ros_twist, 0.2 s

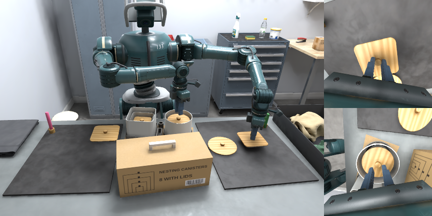R 341 114 147, 0 1 -100, 97 26 0, 23. L 484 439 60, 0 -1 -100, 86 -50 0, 19. Base. Camera 1249 -143 696, -85 16 -49, 18 98 0

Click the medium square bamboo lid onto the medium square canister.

right_twist: {linear: {x: 0.000, y: -0.002, z: 0.000}, angular: {x: 0.00, y: 0.00, z: 0.00}}
right_gripper: {position: 0.023}
left_twist: {linear: {x: 0.000, y: 0.001, z: 0.002}, angular: {x: 0.00, y: 0.00, z: 0.00}}
left_gripper: {position: 0.009}
cmd_vel: {linear: {x: 0.010, y: 0.082}, angular: {z: -0.16}}
